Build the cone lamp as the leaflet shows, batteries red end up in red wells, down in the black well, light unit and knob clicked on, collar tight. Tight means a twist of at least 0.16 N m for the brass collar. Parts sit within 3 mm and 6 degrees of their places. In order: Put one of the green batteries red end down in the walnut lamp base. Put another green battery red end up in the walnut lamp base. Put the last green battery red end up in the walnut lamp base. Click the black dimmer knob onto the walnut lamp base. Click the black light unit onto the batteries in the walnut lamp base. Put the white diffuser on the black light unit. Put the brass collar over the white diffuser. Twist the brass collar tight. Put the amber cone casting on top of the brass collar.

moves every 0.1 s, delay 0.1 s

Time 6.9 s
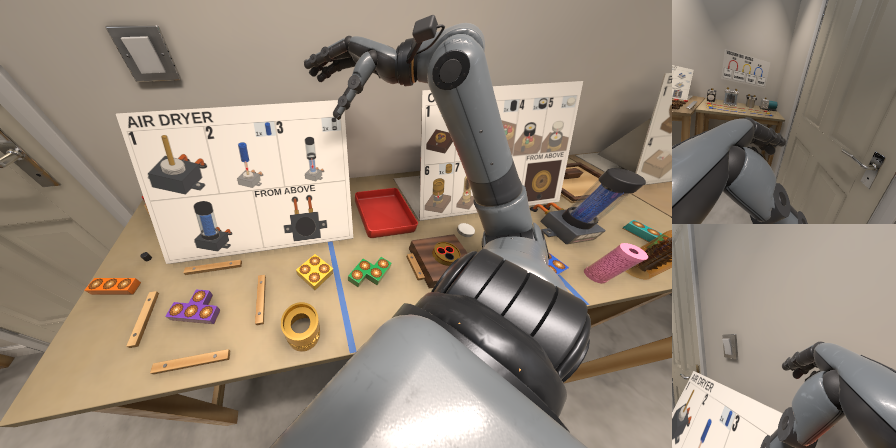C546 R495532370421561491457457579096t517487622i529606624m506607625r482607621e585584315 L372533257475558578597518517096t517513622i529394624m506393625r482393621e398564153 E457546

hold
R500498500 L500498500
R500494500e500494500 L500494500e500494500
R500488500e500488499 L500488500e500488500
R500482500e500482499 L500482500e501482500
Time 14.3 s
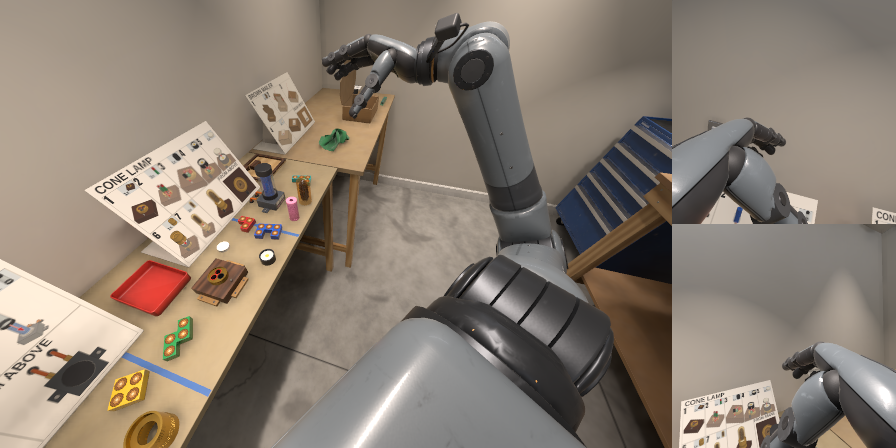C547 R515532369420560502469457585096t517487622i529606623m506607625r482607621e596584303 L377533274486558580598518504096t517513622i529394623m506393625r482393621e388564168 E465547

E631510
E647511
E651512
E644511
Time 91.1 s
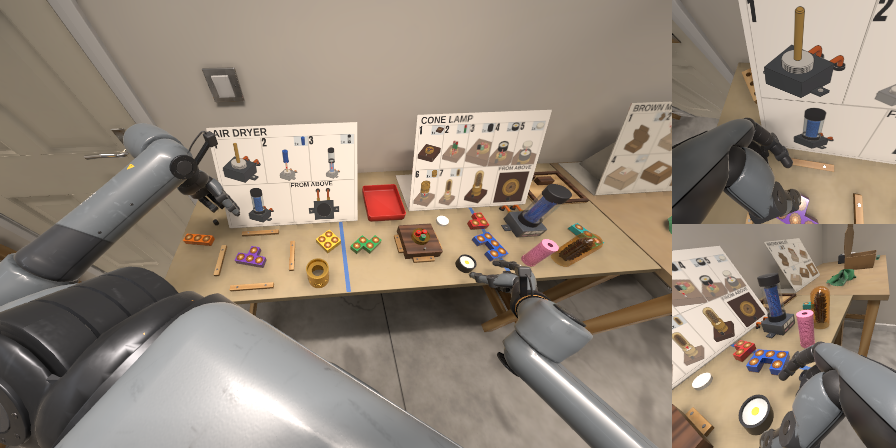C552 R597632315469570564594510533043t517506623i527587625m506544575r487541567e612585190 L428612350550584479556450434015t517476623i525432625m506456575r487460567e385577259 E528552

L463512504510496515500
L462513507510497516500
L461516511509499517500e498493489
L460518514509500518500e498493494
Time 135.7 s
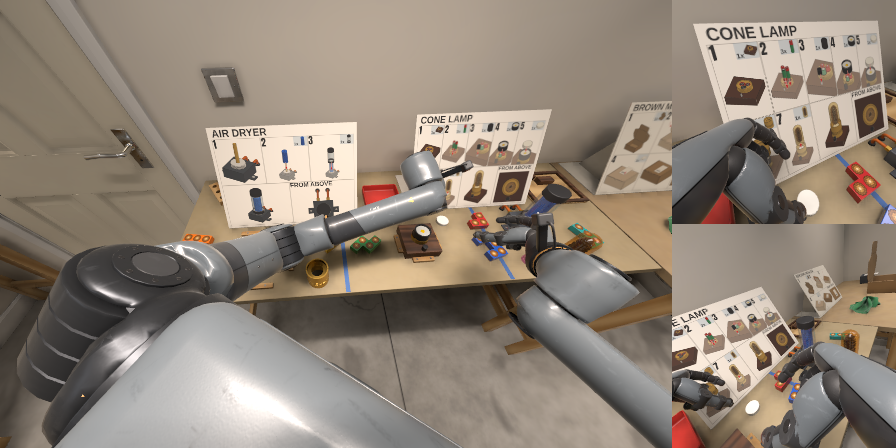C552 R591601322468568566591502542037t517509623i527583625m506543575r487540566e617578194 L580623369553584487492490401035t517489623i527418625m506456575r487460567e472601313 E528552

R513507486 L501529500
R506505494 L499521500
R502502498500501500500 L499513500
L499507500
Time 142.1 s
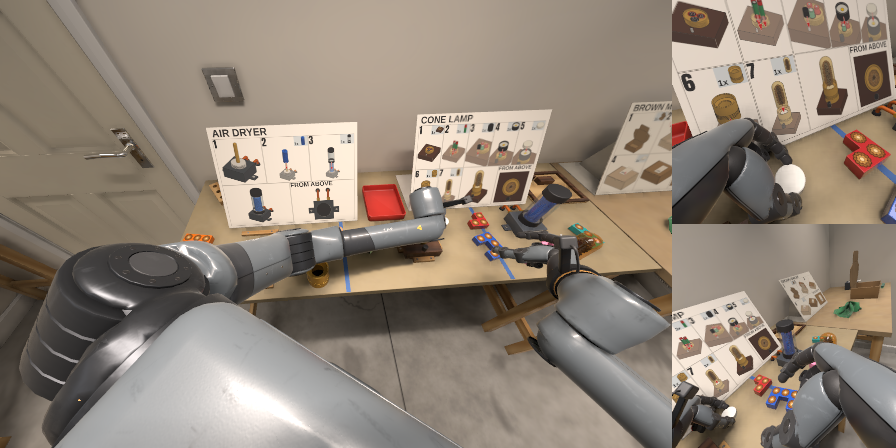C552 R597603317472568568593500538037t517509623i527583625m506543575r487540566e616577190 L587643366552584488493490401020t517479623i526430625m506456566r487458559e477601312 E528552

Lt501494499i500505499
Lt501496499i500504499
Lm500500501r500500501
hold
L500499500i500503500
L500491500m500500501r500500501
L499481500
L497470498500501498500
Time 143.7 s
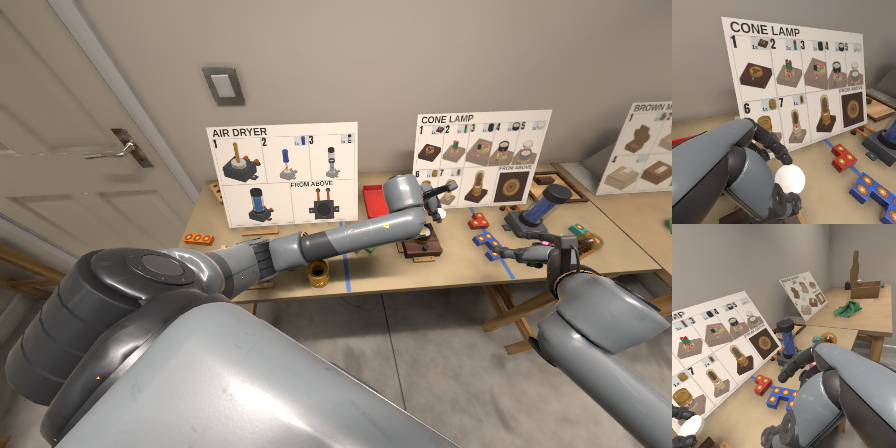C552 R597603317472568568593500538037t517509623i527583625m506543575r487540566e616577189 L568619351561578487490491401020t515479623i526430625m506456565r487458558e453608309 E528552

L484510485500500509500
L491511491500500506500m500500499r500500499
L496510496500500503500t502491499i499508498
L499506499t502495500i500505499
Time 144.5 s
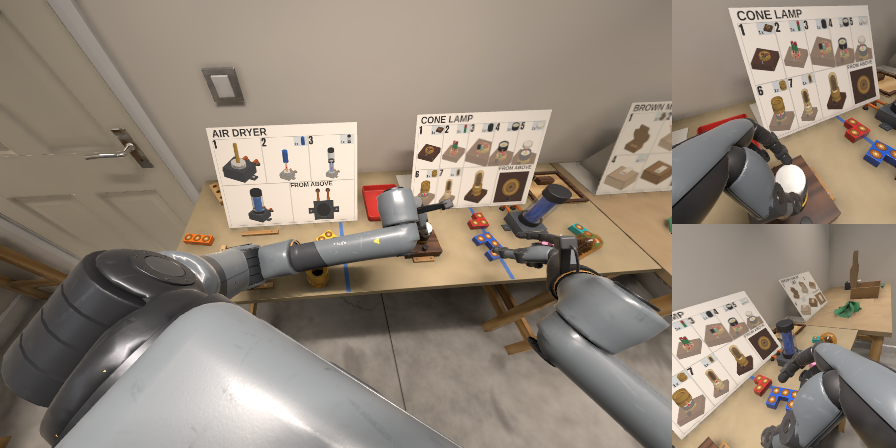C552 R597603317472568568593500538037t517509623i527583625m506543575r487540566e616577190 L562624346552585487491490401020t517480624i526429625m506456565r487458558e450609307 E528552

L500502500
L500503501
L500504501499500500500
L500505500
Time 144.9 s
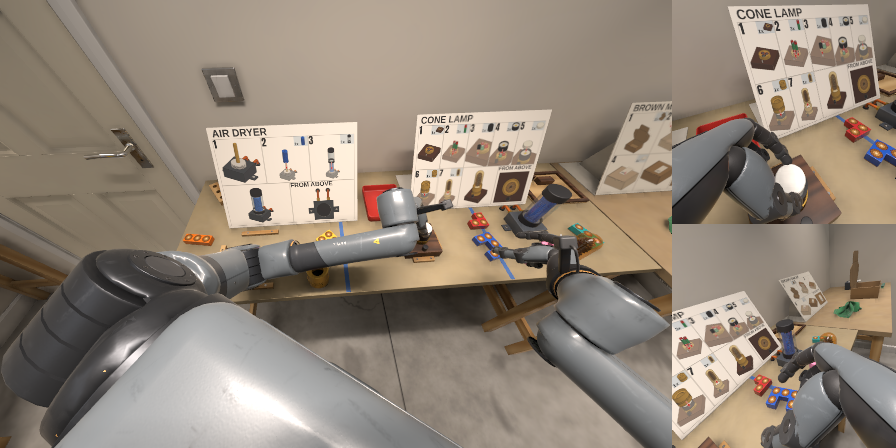C552 R597603317472568568593500538037t517509623i527583625m506543575r487540566e616577190 L562625346552584487491490401020t517479624i526429625m506456567r487458559e450609307 E528552

L500505500
L500504500
L500503500
Lt501494499m500500501
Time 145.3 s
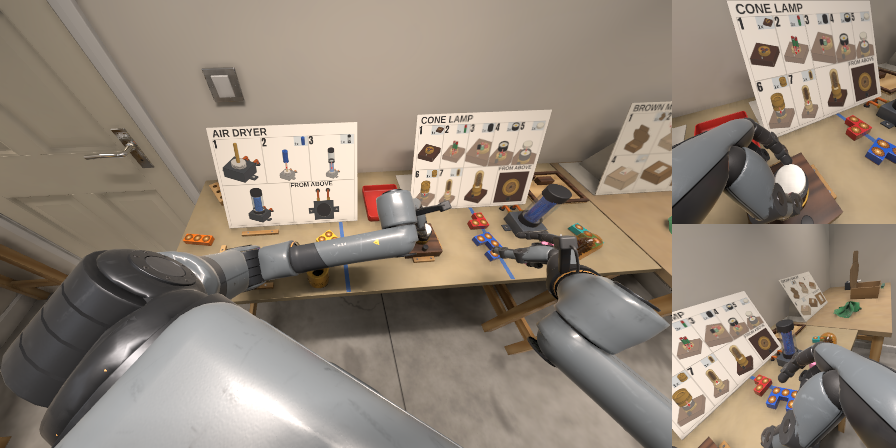C552 R597603317473568568593500538037t517509623i527583625m506543575r487540566e616577190 L562627346552584486491489401020t517480624i526430625m506456567r487458559e450609307 E528552

hold
L500500500t501492499i500506499
Lm500500499r500500499
Lm500500498
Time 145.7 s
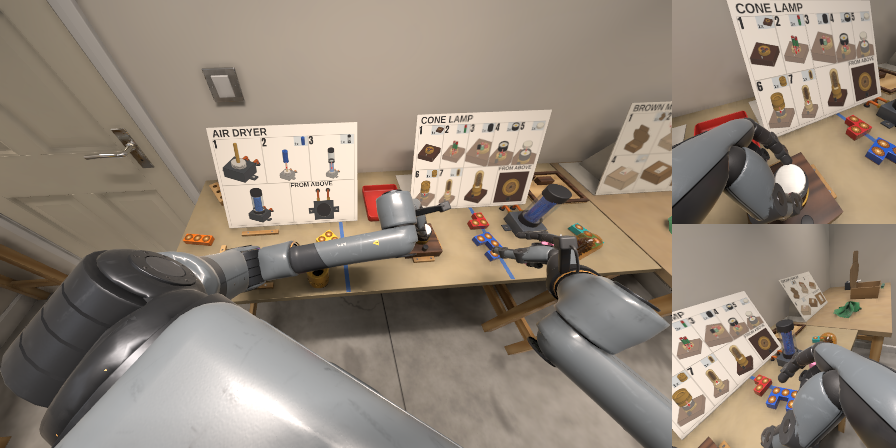C552 R597603317472568568593500538037t517509623i527583625m506543575r487540566e616577190 L562627346552584486491489401020t517479623i526430625m506456567r487458559e450609307 E528552

Lr500499499
Lr500499499
hold
Ri500501500 Lt501494499i499505499
Rt500497501i500505501m500501507 Lr500501501
Rt500489501i501510501m500508526 Lm500500501
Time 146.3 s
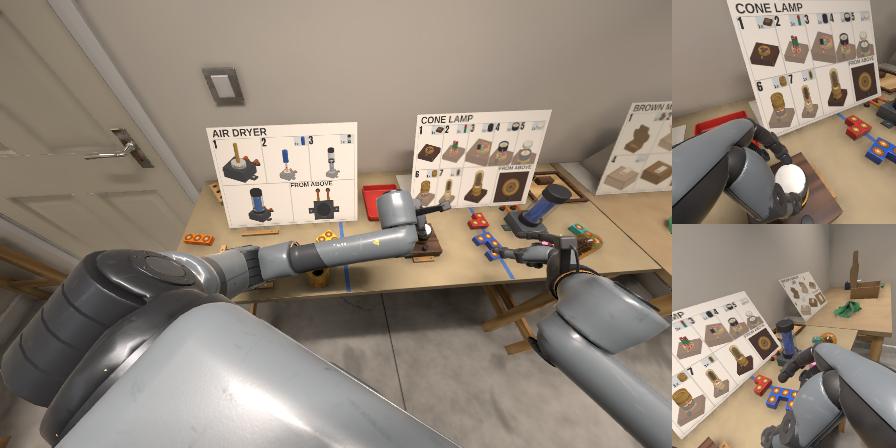C552 R597603317472568568593500538038t517509624i527584625m506543576r487540566e616577190 L562627346552584486491489401020t516479623i526430625m506456565r487458558e450609307 E528552

Rt500482500i502518500m500532545
Rt500482498i502517498m500556542
Rt500488497m500552524
Ri501505498m500536506
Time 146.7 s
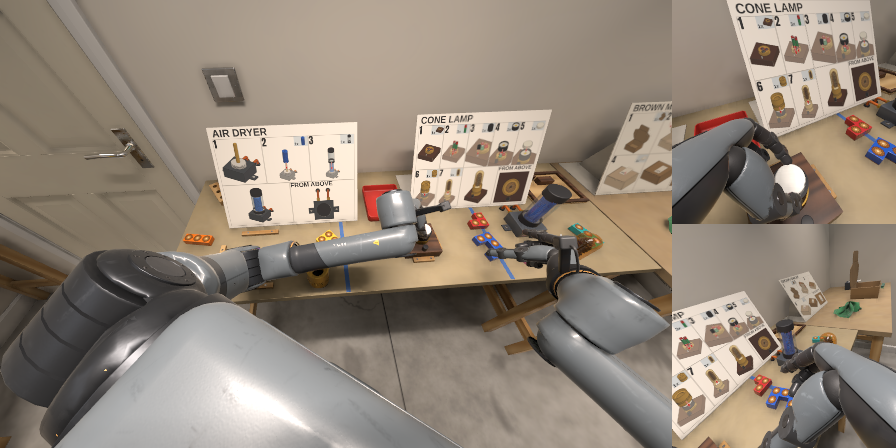C552 R597603317472568568593500538091t517490623i529603625m506591625r487540566e616577190 L562627346552584486491489401020t516479623i526430625m506456566r487458559e450609307 E528552

Rm500516500
hold
Lt501495499i499504499
Lm500500501r500500501
hold
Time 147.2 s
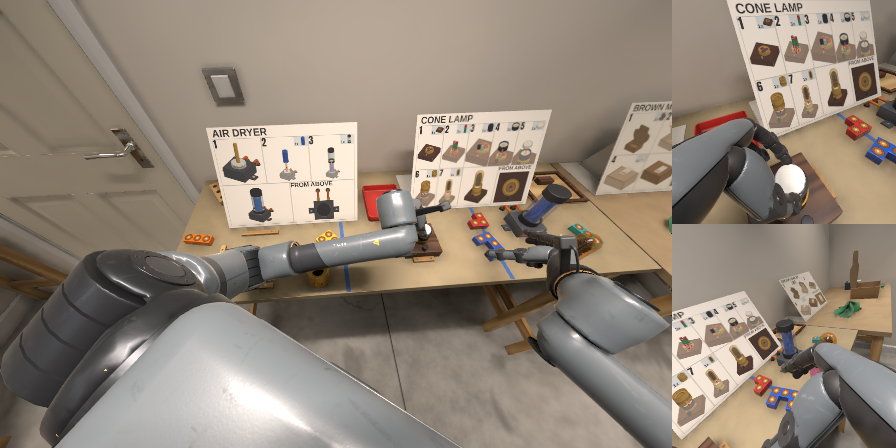C552 R597603317472568568593500538096t517488622i529602625m506607625r487540566e616577190 L562627346552584486491489401020t516480623i526430625m506456567r487458560e450609307 E528552

Rt500504502i500501500m500499500
R496499502499498500500t500512502i500496500m500493500 Lt501498500i500502500
R491498504499495499500i499491500m500488500 Lt500501500i500499500m500500499r500500499
R485497508498490498500t500508501i500496500 L500500500i500499500
R479496510497487498500t500504500i500497500m500496500 L500499500t500502500i500498500
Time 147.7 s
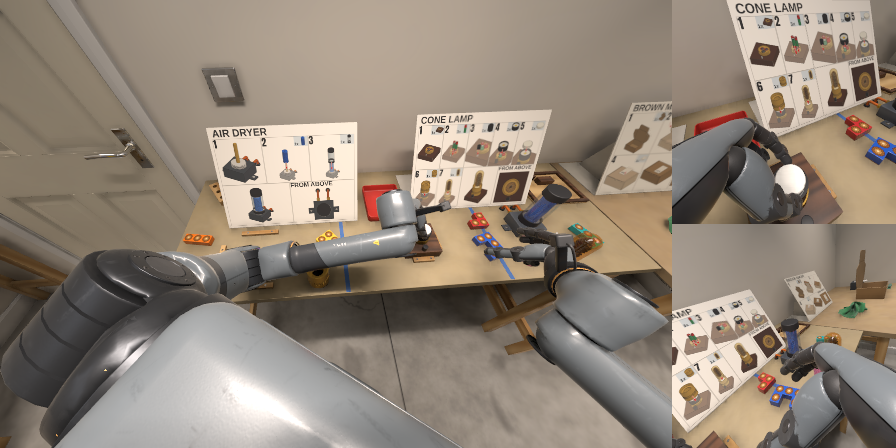C552 R593603318468570564589500545080t517499624i528595625m506597625r487540566e617576192 L562627346552584486491489401022t516481623i526429625m506456567r487458559e450609307 E528552

R476495511496485497500i500498500m500496500 L500492500t500502500i500497500
R474495511495484495500t500506501m500498500 L500483500t500504500i500496500
R474496510494484494500t500500499i500501500m500500499e508489522 L496472501500499499500i500496500m500500503r500501503
R475497509494484493500t500502500i500501500m500499500 L491463503501498497500i500497500m500500506r500501505
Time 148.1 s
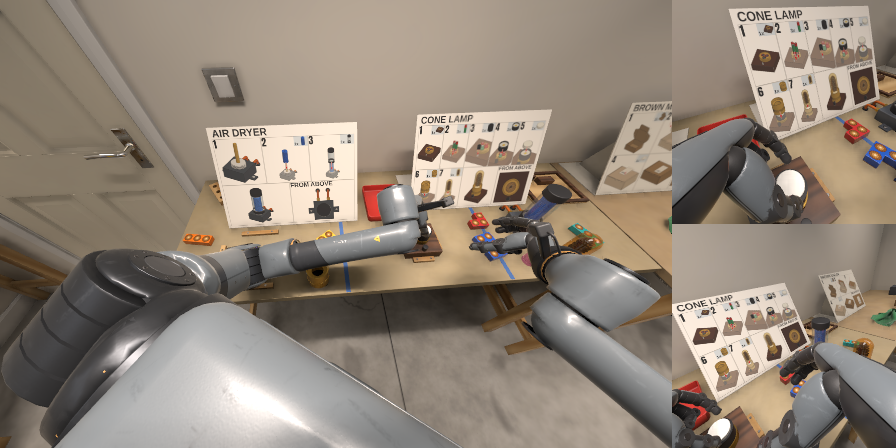C552 R582602322460577550577498564074t517503624i528593625m506594625r487540566e620573200 L561620346552584487492489401027t516484623i526425625m506456567r487459559e451608308 E528552

R476498507493485492500t500511500i500495500m500494499r500500498 L480462507501497493500i500498500m500500506r500501506
R477499506493486491500t500498500i500498500m500498500r500500501 L469465511502495489500m500500505r500500505
R477500504493487490500r500500501 L461473513503494487500m500500503r500500503e463503486
R478501503493488489500r500500501 L455480514503493487500m500500502
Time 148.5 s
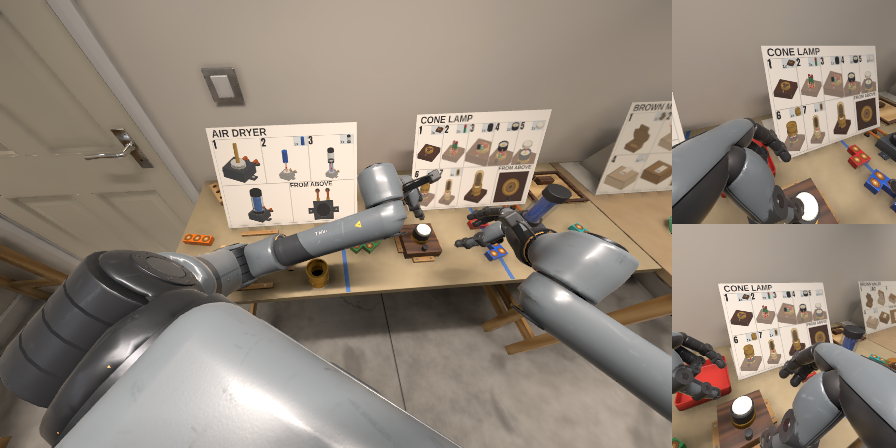C552 R572602324462586534561496579071t517504624i528592625m506592624r487540567e622571210 L550605351565576493497493400029t516485623i526423625m506456574r487460566e441608305 E528552

R480501502493489489500 L453488514503492490500
R482502501492489488500m500501500 L452493513503490493500
R482503500492489487500 L454498510503490496500
R482504500493490487500 L458502507503491499500e471498476
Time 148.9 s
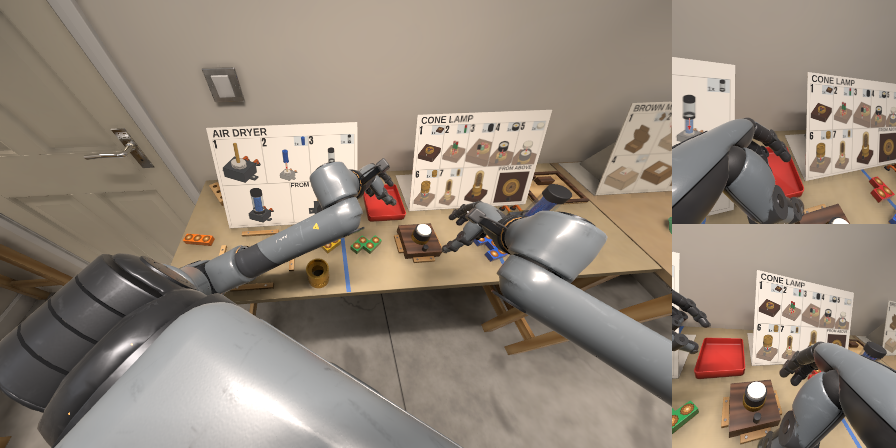C552 R564603324474595518546495589076t517500624i528593625m506593625r487540567e621570222 L530601357573568505510497401029t516485623i526423625m506456574r487460566e425610294 E528552

R482504499493490487500 L468506505503493501500
R482505500492490487500 L478508504502495501500
R484508500493490488500e494494527 L489506502
R485510500494491489500 L497503501500499501500
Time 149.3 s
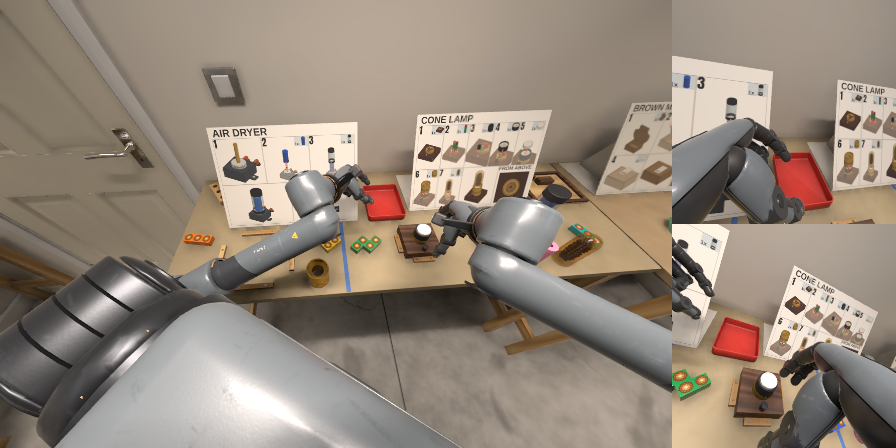C552 R557606324491599505532498595076t517500624i528593625m506593625r487540567e619568234 L520603359572568513518500402029t516485623i526423625m506456574r487460566e418609287 E528552

R489512499495494492500
R493514500497496495500
R497510500
R499504499
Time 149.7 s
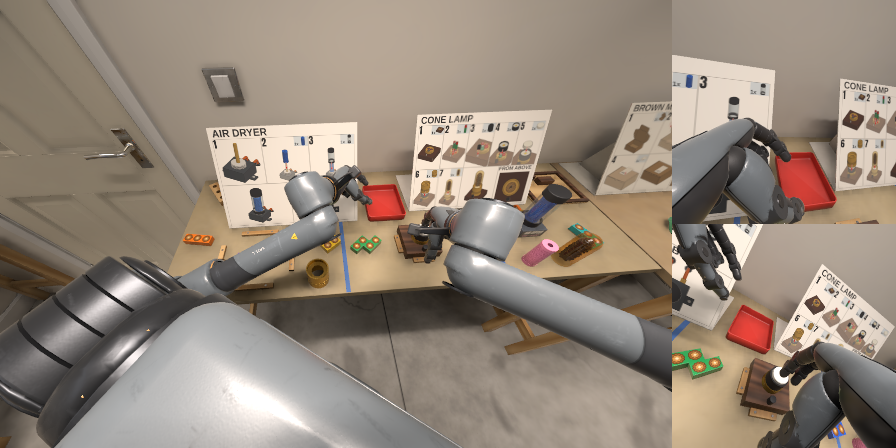C552 R554611323500600500525500597076t517500624i528593625m506593625r487540567e617569239 L520604359571569513518500402029t516485623i526423625m506456574r487460566e418609287 E528552

hold
hold
hold
B498500505
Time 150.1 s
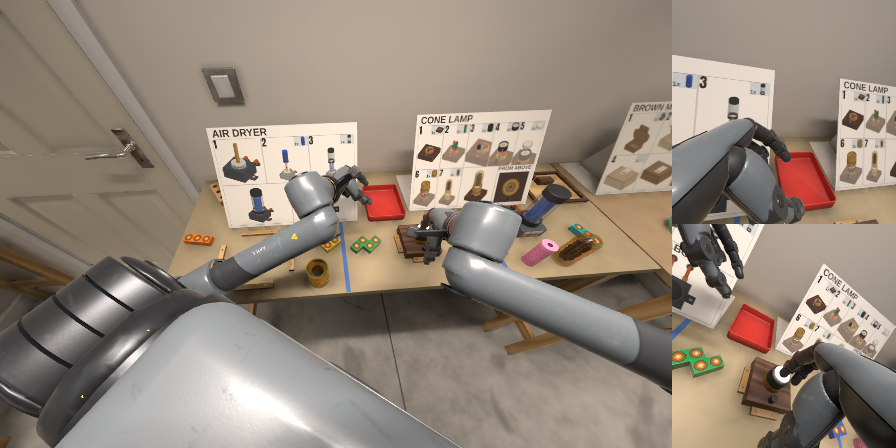C552 R554611323500600500525500597076t517500624i528593625m506593625r487540567e617569238 L520604359571569513518500402029t516485623i526423625m506456574r487460566e418609287 E528552

B495500517
B491500533
R498499500 L497499499 B486499548
B482499559
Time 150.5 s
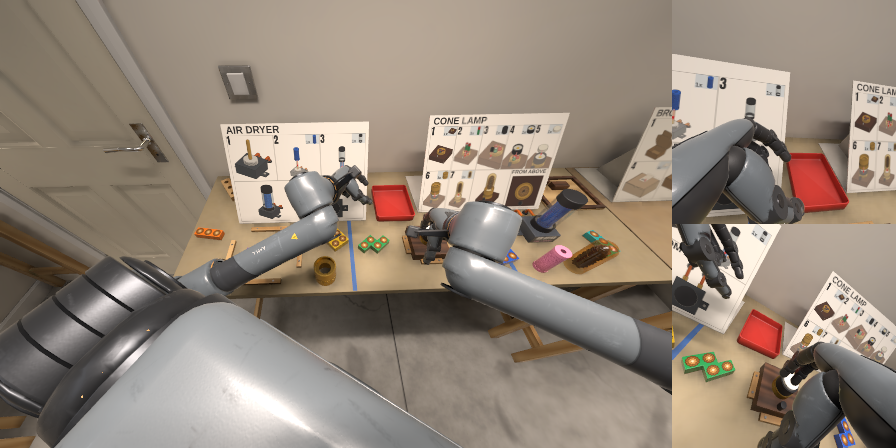C552 R554611323499600500525500597076t517500624i528593625m506593625r487540567e617569238 L519604359571569513518500402029t516485623i526423625m506456574r487460566e418609287 E528552

R497499500 L497499499 B479499567
B478499571
B478498574
L500500500 B478498572
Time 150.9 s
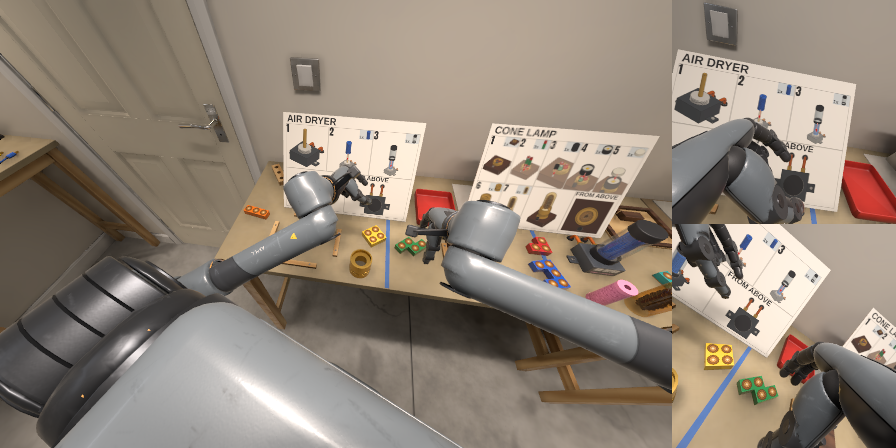C552 R554611324500600500525500597076t517500624i528593625m506593625r487540567e617569239 L519604359571569513518500402029t516485623i526423625m506456574r487460566e418609287 E528552

B479499568
B482499558
L501499499 B485499548
B488499536
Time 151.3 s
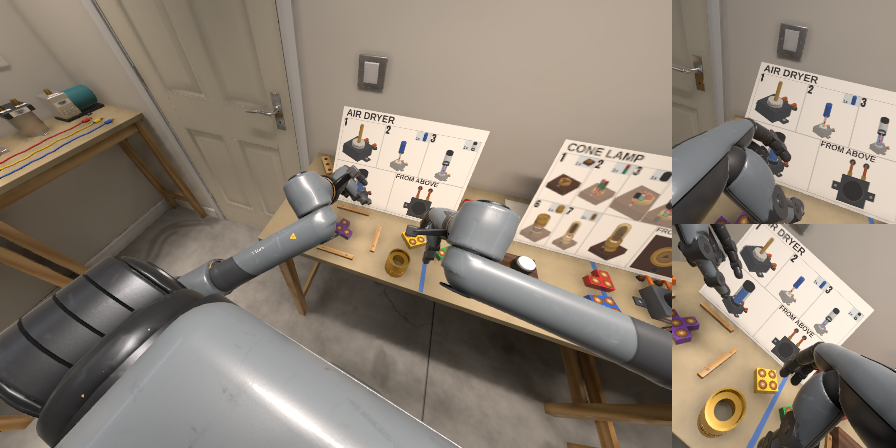C552 R554611324500600500525500597076t517500624i528593625m506593625r487540567e617569239 L519604359571569513518500402029t516485623i526423625m506456574r487460566e418609287 E528552

R502500500 B493500520
R502500500 L502500500
R503501500 L503501501
hold
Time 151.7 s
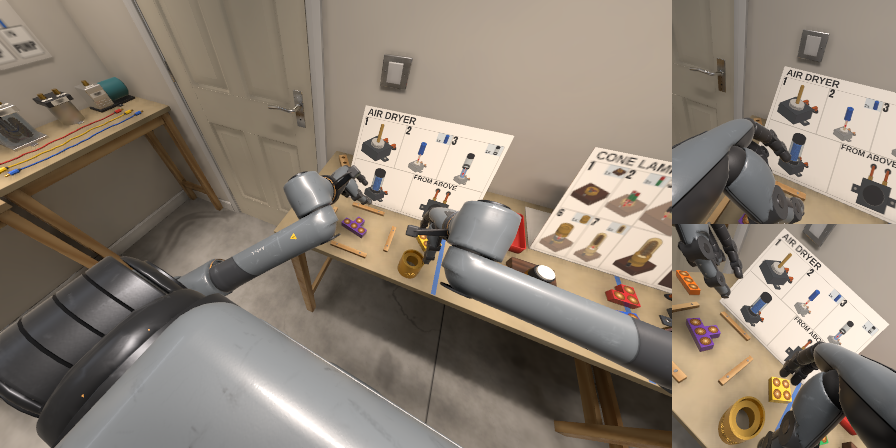C552 R554611323500600500525500597076t517500624i528593625m506593625r487540567e617569239 L520604359571569513518500402029t516485623i526423625m506456574r487460566e418609287 E528552

hold
hold
hold
hold
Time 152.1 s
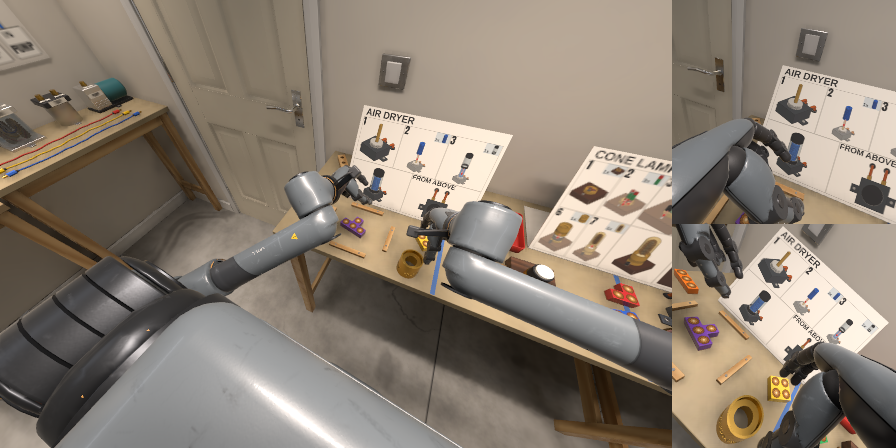C552 R554611323500600500525500597076t517500624i528593625m506593625r487540567e617569239 L520604359571569513518500402029t516485623i526423625m506456574r487460566e419609287 E528552

hold
E496499
E477497
E447494
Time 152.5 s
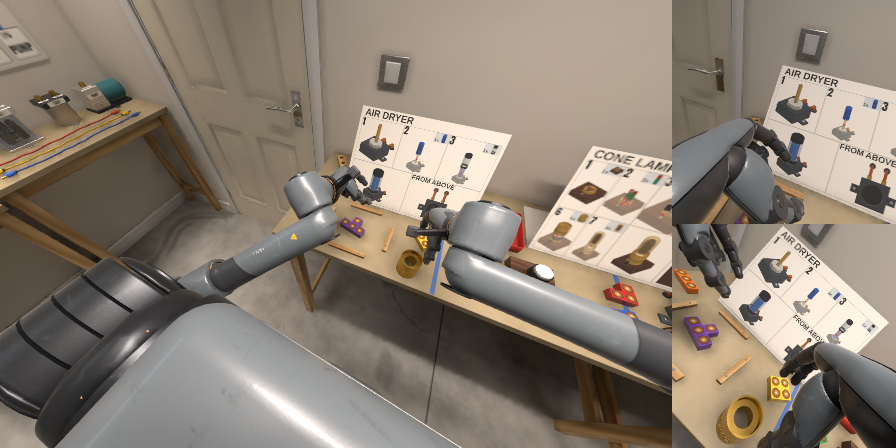C552 R552611325500600500523500597076t517500624i528593625m506593625r487540567e617569241 L517604359571569515520500402029t516485623i526423625m506456574r487460566e417609285 E527552

E413490
E384487
E364485
E357484
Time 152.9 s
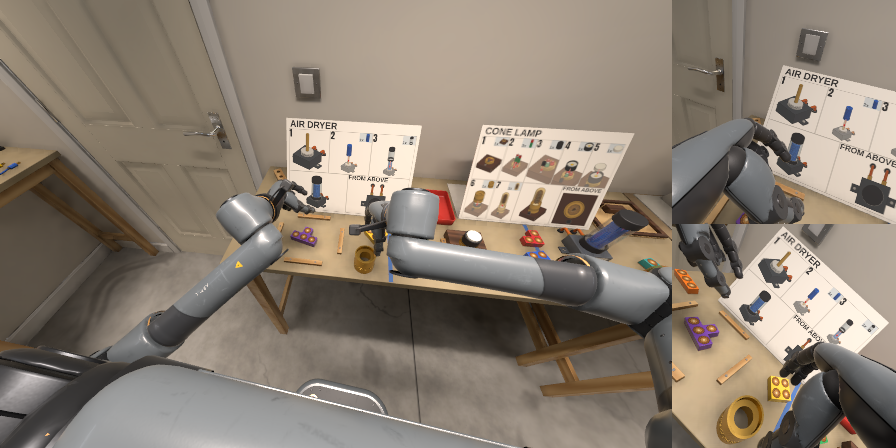C549 R508612337500600500480500598076t517500624i528593625m506593625r487540567e602570289 L461605354558569543559500420029t516485623i526423625m506456574r487460566e402610245 E502549

E363485
E382487
E412490
E448494
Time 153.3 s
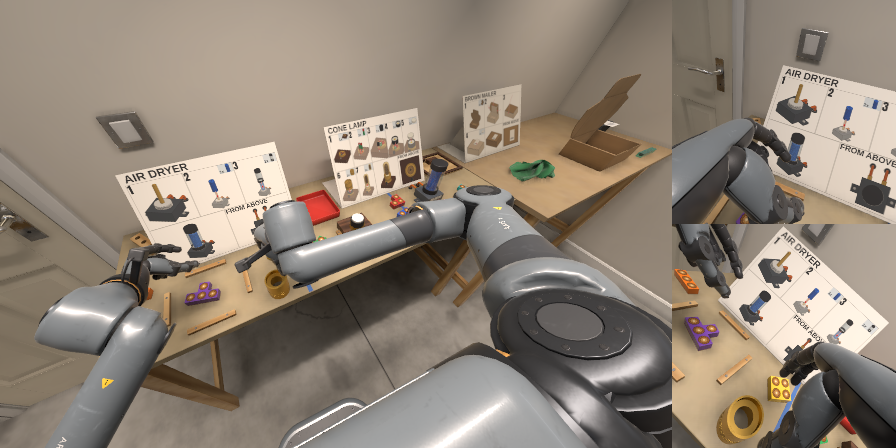C545 R453613326500600500433500574076t517500624i528593625m506593625r487540567e558571332 L404606316528569567592500461029t516485623i526423625m506456574r487460566e408611192 E472545

hold
hold
hold
hold
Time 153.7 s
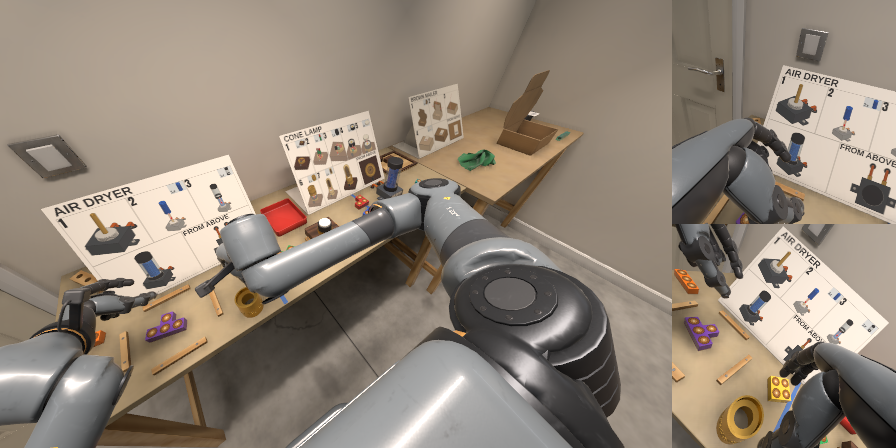C545 R445614321500600500427500568076t517500624i528593625m506593625r487540567e549572336 L397606308522569569595500469029t516485623i526423625m506456574r487460566e412612184 E467545

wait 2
R500507501
R500515502
R500519502
R500518500
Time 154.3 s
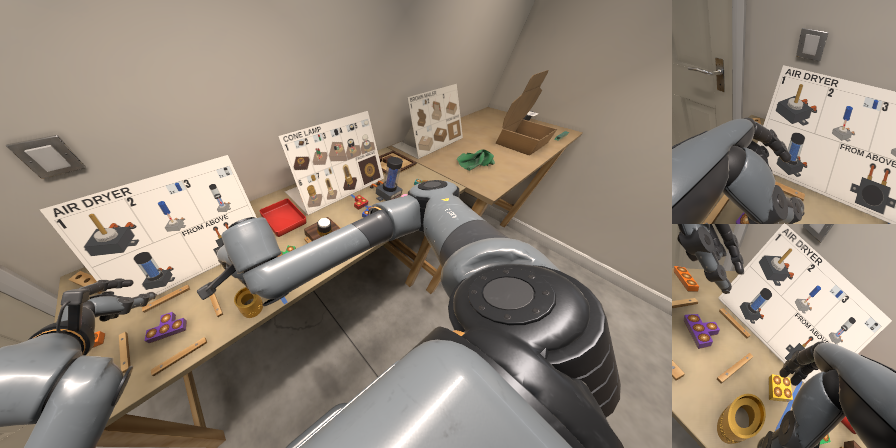C545 R445618322500600500427500568076t517500624i528593625m506593625r487540567e550574336 L397606308522569569595500469029t516485623i526423625m506456574r487460566e412612184 E467545

R500515500
R500511500
R500505500
hold
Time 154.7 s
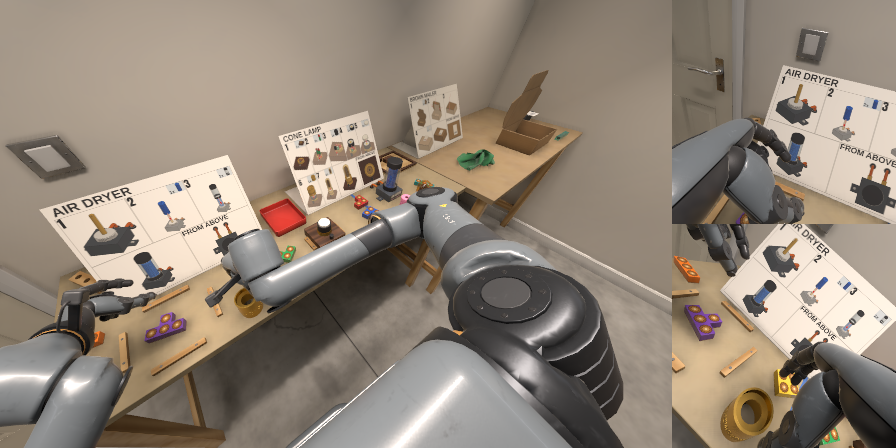C545 R444623322500600500427500568076t517500624i528593625m506593625r487540567e550576335 L397606308522569569595500469029t516485623i526423625m506456574r487460566e412612184 E467545

hold
hold
R499508496t500503500i500499500m500497500
R497516491500500499500t500504500i500497500
R496521490t500503500m500497500
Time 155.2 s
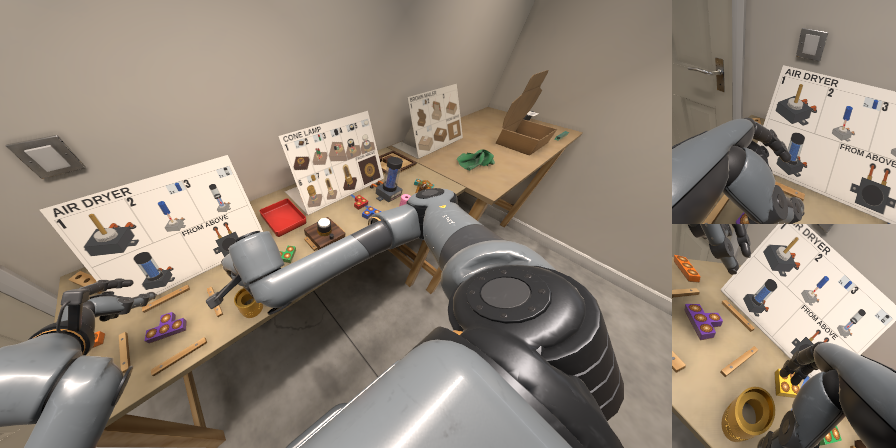C545 R444626321500600500427500568074t517502624i528592625m506592625r487540567e549578334 L397606308522569569595500469029t516485623i526423625m506456574r487460566e412612184 E467545

R496522491t500508501i500497500m500496500r500500499e494509497
R497519494t500501500i500500499m500499500r500499500
R499512498t500506500i500499500m500497500r500500499
R500506500t500497500m500501500r500500501
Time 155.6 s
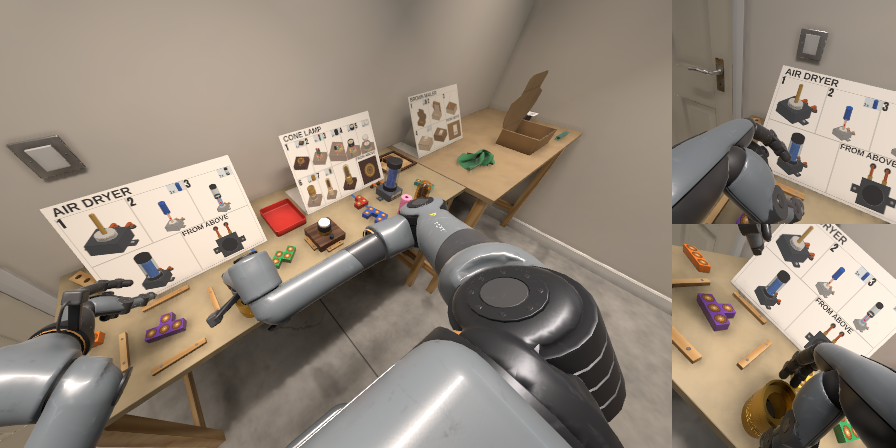C545 R443634318501600500427501568066t517507624i527589625m506589625r487540566e547582333 L397606308522569569595500469029t516485623i526423625m506456574r487460566e412612184 E467545

R500502500t500497500
hold
hold
R500500499t500501500i500499500m500497500
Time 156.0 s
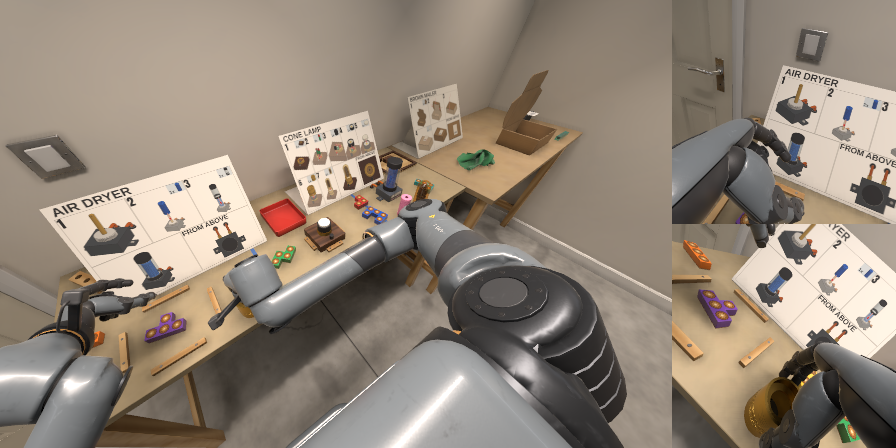C545 R443635318500600500427500568068t517504624i527589625m506589625r487540567e547582333 L397606308522569569595500469029t516485623i526423625m506456574r487460566e412612184 E467545

R500499499t500503500i500497500m500495500
R500499499m500495500
Rt500503500i500497500m500495500
Rt500503500i500497500m500495500
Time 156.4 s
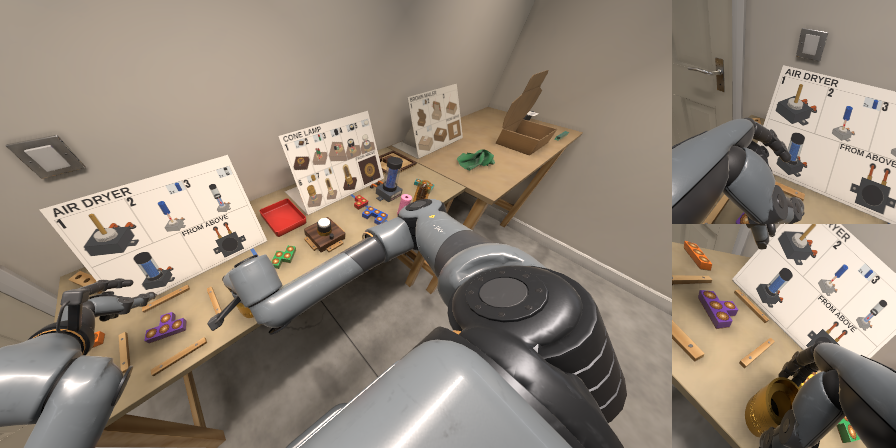C545 R443635317500600500427500568062t517507624i527586625m506584625r487540567e547582333 L397606308522569569595500469029t516485623i526423625m506456574r487460566e412612184 E467545

Rt500503500i500497500m500495500
Rt500503500i500496500m500495500
Rt500503500i500496500m500501500
Rt500503500i500496500m500501500
Rt500499500i500495500
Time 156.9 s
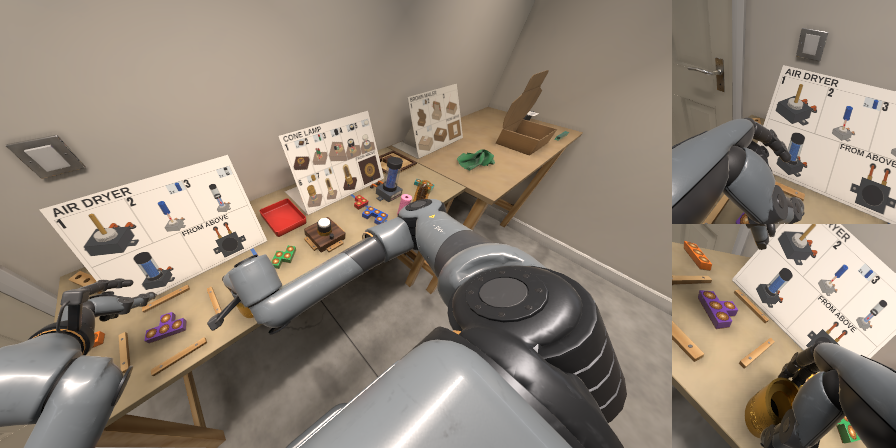C545 R443635317500600500427500568055t517510624i527581625m506581625r487540567e547582333 L397606308522569569595500469029t516485623i526423625m506456574r487460566e412612184 E467545

Rt500500499i500500499m500499500
Rt500510499i500496499m500494499r500500498
Rt501520498i499491499m500490498r500500497
Rt502527496i499487499m500487497
R500498500r500500497
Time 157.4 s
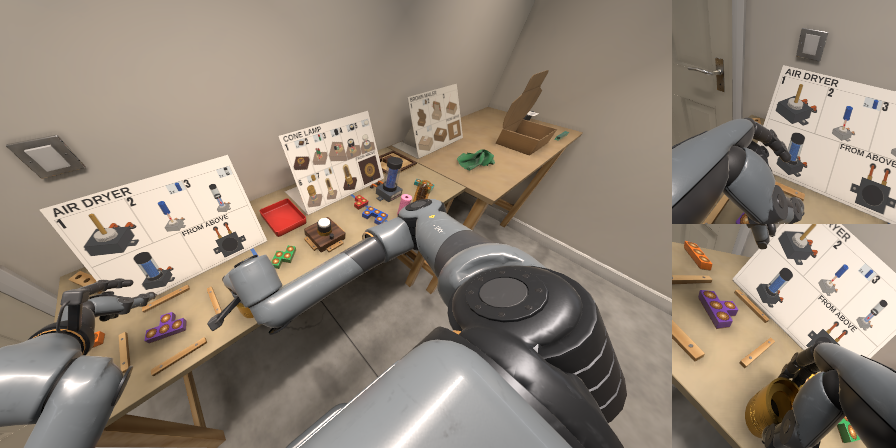C545 R443635317500600500427500568051t517512624i527580625m506580625r487540565e547582333 L397606308522569569595500469029t516485623i526423625m506456574r487460566e412612184 E467545

R500490500t502527495i499485498m500485497r500500497
R500478501500500501500
R502464505499502502500r500500497
R506456511497504504500r500500497
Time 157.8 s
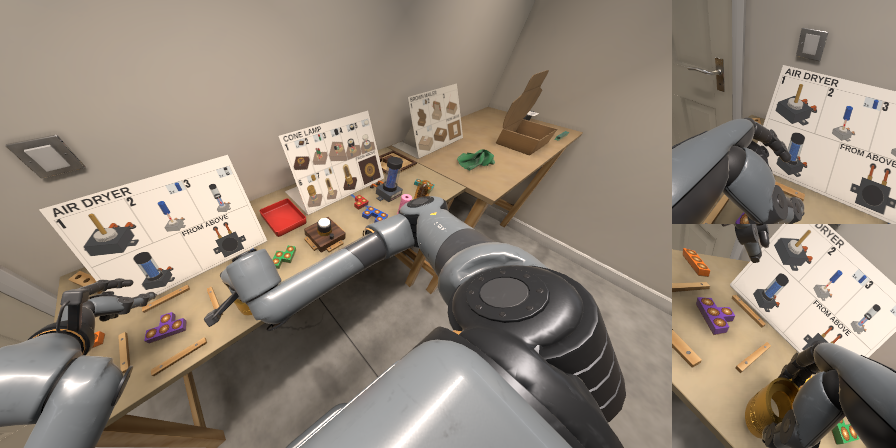C545 R443627318499600499427500569050t516512624i526579625m506579625r487540561e548579334 L397606308522569569595500469029t516485623i526423625m506456574r487460566e412611184 E467545

R510456521494507507500e523479505
R514462529492509510500r500501497e534478502
R517471535491511511500
R519479537491512511500
